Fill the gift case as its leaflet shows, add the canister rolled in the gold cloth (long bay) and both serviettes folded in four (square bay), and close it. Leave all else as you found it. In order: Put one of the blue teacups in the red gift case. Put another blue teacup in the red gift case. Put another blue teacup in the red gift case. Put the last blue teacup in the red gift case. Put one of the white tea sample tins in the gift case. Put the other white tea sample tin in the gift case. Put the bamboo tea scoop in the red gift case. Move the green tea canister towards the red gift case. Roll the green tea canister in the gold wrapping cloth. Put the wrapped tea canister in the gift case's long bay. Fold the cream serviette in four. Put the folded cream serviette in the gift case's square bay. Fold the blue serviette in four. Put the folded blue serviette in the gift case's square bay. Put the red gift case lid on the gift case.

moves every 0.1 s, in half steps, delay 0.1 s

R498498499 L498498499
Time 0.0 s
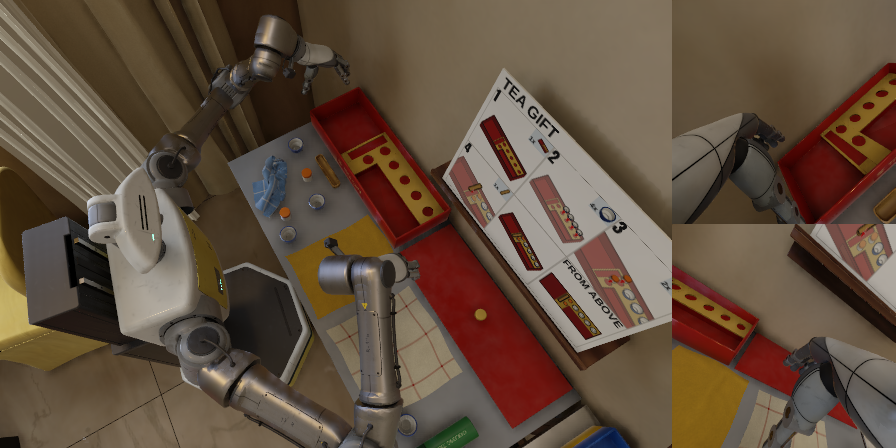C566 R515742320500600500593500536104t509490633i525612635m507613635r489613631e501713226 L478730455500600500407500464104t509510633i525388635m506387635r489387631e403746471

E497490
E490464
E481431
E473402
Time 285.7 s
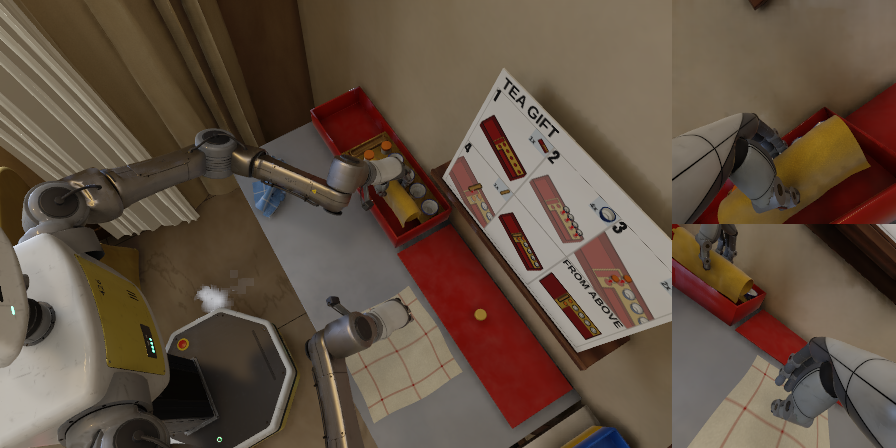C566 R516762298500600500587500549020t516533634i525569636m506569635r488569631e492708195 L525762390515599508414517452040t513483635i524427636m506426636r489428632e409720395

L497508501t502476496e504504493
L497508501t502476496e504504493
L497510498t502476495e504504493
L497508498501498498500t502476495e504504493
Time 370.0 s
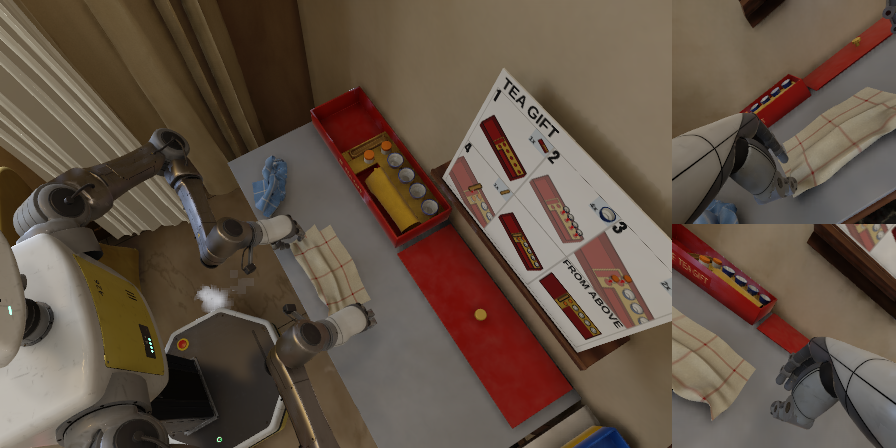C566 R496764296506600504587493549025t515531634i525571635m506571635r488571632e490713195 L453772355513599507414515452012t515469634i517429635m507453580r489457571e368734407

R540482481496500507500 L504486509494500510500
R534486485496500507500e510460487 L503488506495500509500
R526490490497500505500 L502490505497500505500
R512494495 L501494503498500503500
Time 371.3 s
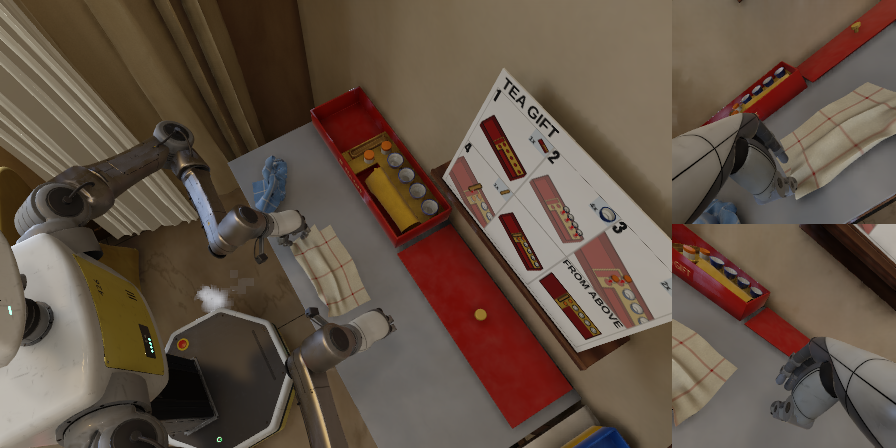C566 R505760292500600500587500549025t515531634i525571635m506571635r488571632e492703190 L456773356497600499413497451012t515469634i517429635m507453580r489457571e374729409

L514524496487500520500
L508526498493500512500
L503528499
L498522499
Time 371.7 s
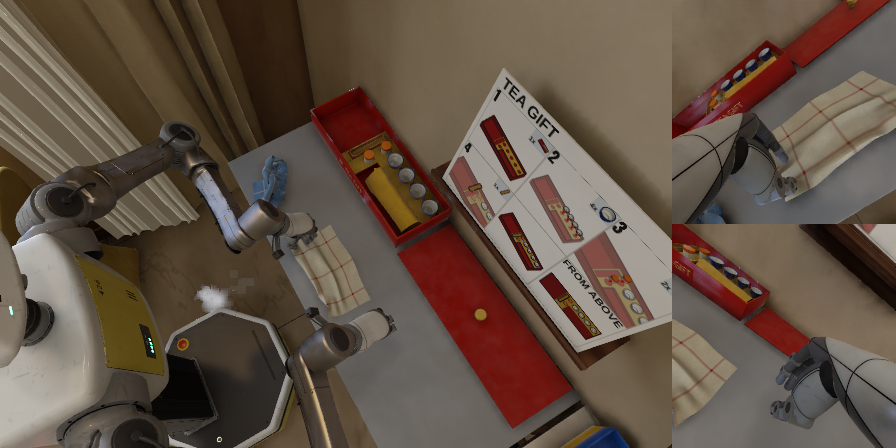C566 R505760292500600500587500549025t515531634i525571635m506571635r488571632e492703190 L458779355482598490415479452012t515469634i517429635m507453580r489457571e379729407

L497516498
L498508499
hold
hold
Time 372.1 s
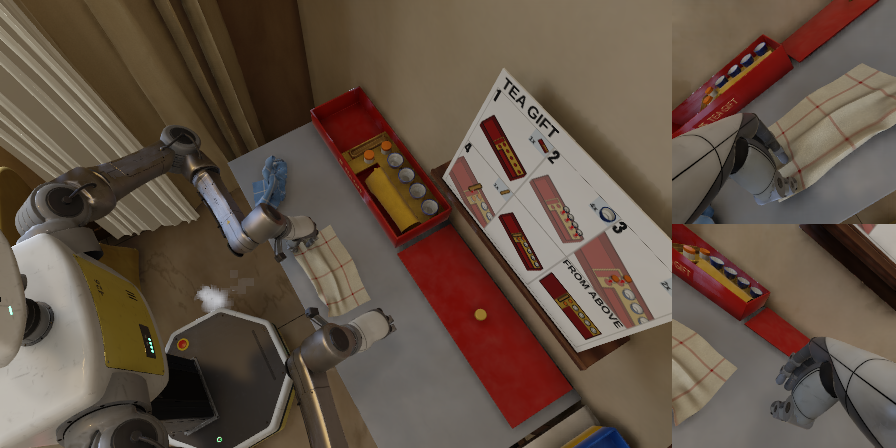C566 R505760292500600500587500549025t515531634i525571635m506571635r488571632e492703190 L458782355482598490415480452012t515469634i517429635m507453580r489457571e378731406

hold
hold
L494500499
L492500498
L490498497
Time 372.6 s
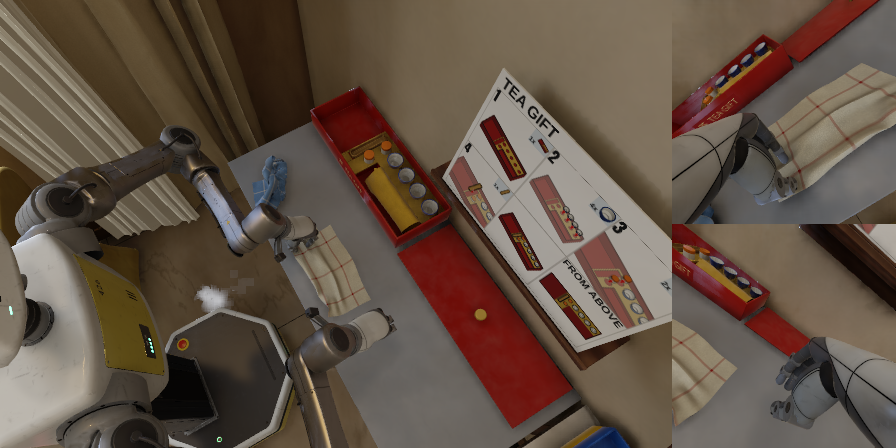C566 R505760292500600500587500549025t515531634i525571635m506571635r488571632e492703190 L458782354482598490415480452012t515469634i517429635m507453580r489457571e377731406

L488498498
L484500496
L484502496
L486502497
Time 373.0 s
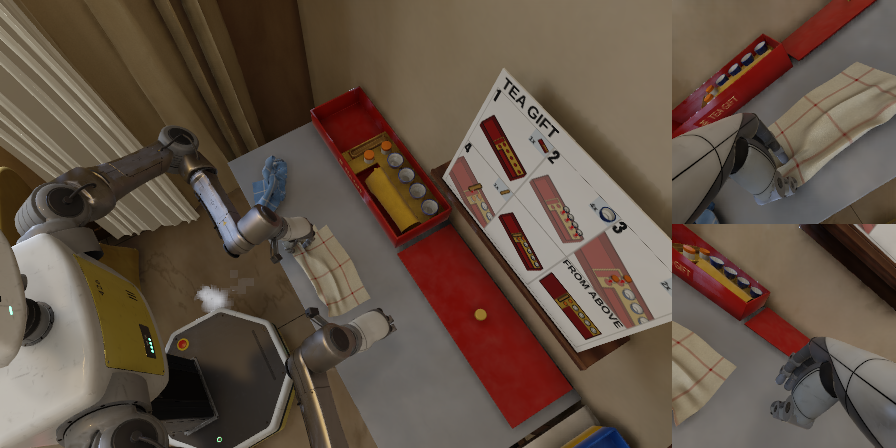C566 R505760292500600500587500549025t515531634i525571635m506571635r488571632e492703190 L455782354482598490415480452012t515469634i517429635m507453580r489457571e376731406

L486502497
L485502494
L485502494497500501500
L486502497
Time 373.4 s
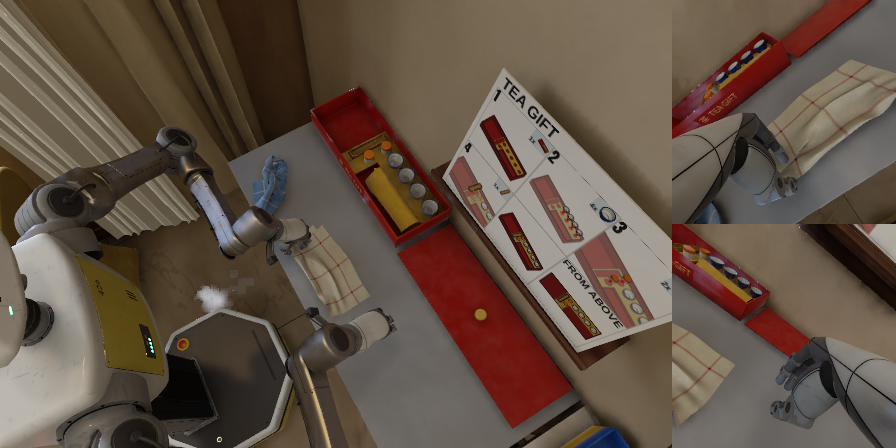C566 R505760292500600500587500549025t515531634i525571635m506571635r488571632e492703190 L453783353482598490415480452012t515469634i517429635m507453580r489457571e374732406

L485504498
L484504496
L484502496i499500500
L486500497
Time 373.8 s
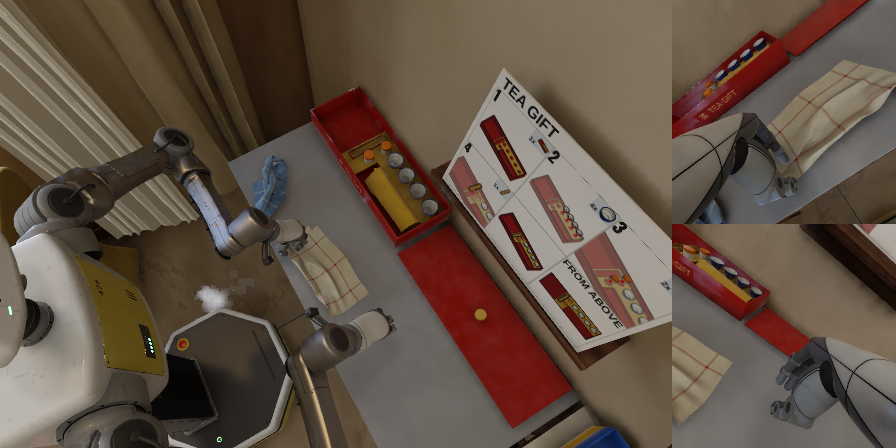C566 R505760292500600500587500549025t515531634i525571635m506571635r488571632e492703190 L450783352483598489415479452011t515469634i517430635m507453580r489457571e372733407

L486500497
L488500498
L489500499
hold
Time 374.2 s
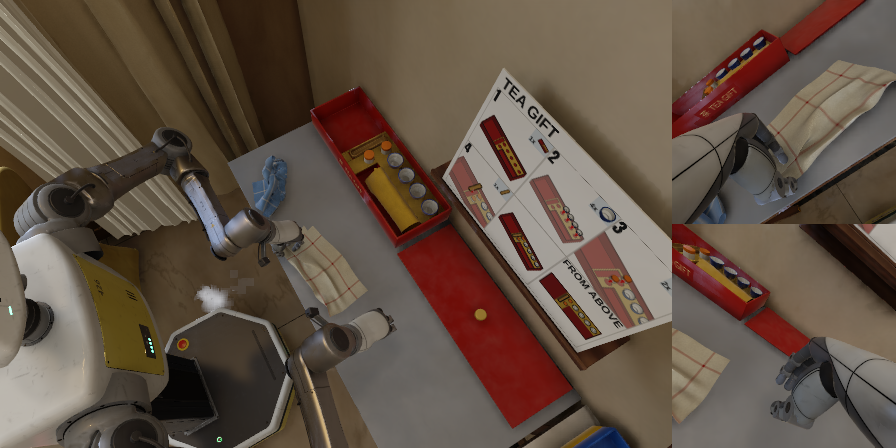C566 R505760292500600500587500549025t515531634i525571635m506571635r488571632e492703190 L448783352482598489415479452012t515469634i516430635m507453580r489457571e370733407

Li500499501
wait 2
L497492501502500497500
L496486503503500495500i499499500
L496476503505500491500
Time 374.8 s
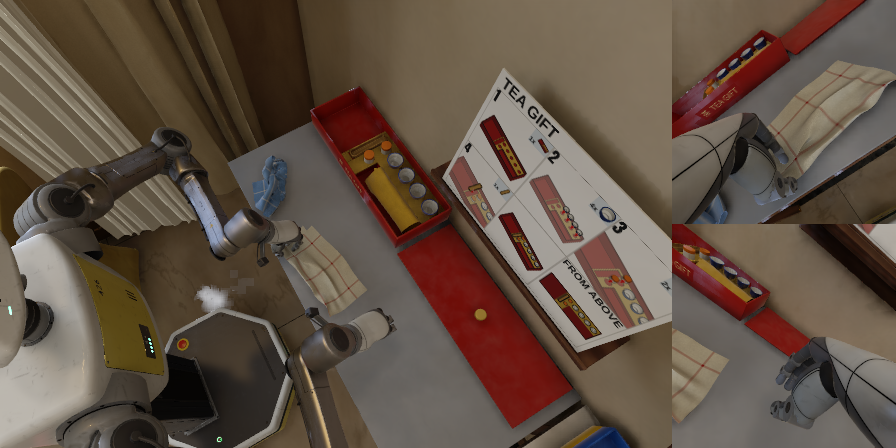C566 R505760292500600500587500549025t515531634i525571635m506571635r488571632e492703190 L447783352483598490415480452012t515469634i516429636m507453580r489457571e370733407

L497468505507500488500i500501500
L496464507508500486500
L495466509508500486500
L495472504506500490500i500500499
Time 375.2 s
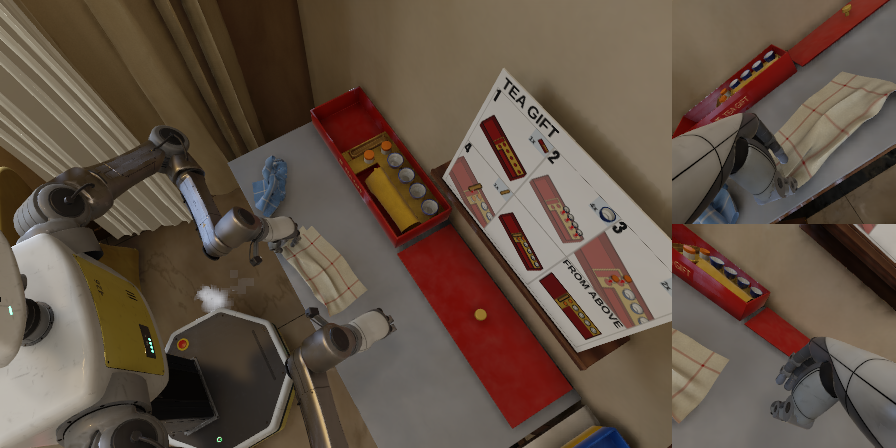C566 R505760292500600500587500549025t515531634i525571635m506571635r488571632e492703190 L447777353491599494413490451012t515469634i516429636m507453580r489457571e368732408

L496480503506500494500
L497488501
L497496501501500498500
hold
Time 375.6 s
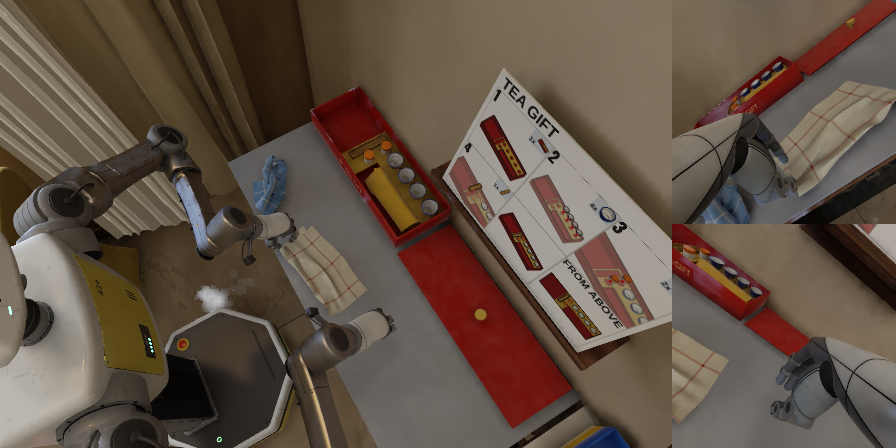C566 R505760292500600500587500549025t515531634i525571635m506571635r488571632e492703190 L447772354497600498413496451012t515469634i516430635m507453580r489457571e368732408

hold
L504496497500508500500t500502500i500498500
L510496494500516500500t499506500i500494501e509480512
L517494491501526498500
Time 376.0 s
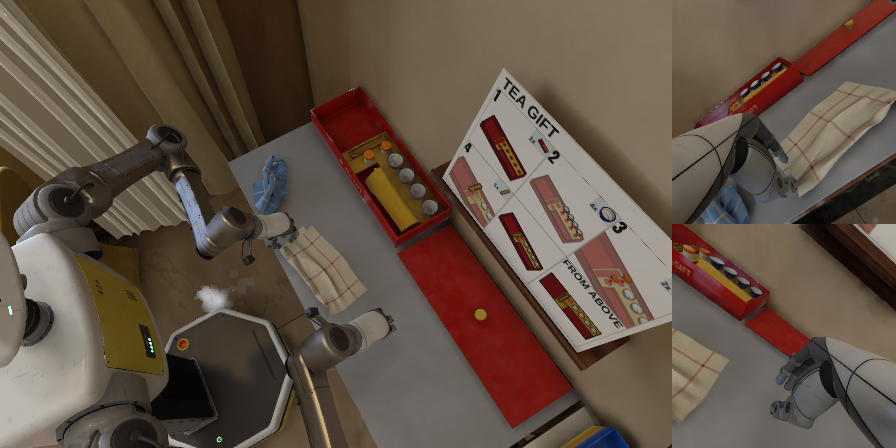C566 R505760292500600500587500549025t515531634i525571635m506571635r488571632e492703190 L448772354497600498412496453012t515470634i516429635m507453580r489457571e367731409

L522492489501532498500
L523494488498536499500
L523492488498536499500
L523492488499536497500
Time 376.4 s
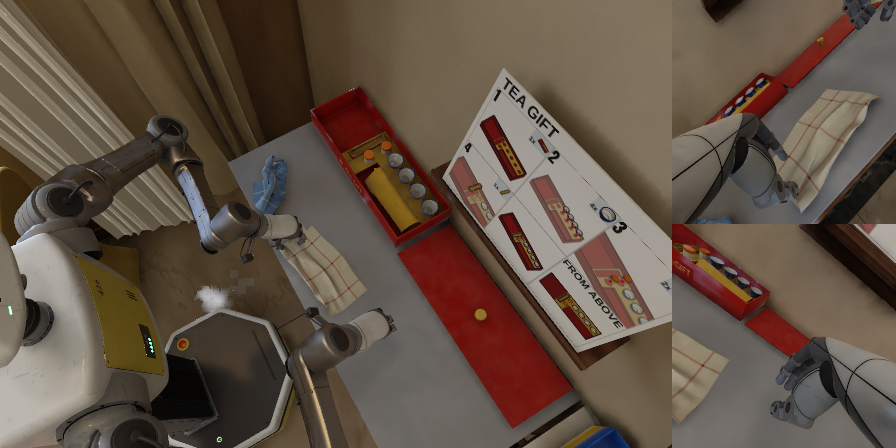C566 R505760292500600500587500549025t515531634i525571635m506571635r488571632e492703190 L452771352497600499404497474020t514475634i517424636m507453580r489457571e370726412

L523492488499536497500
L523492488499536497500
L523490488499536497500e519462515
L523492488498536499500
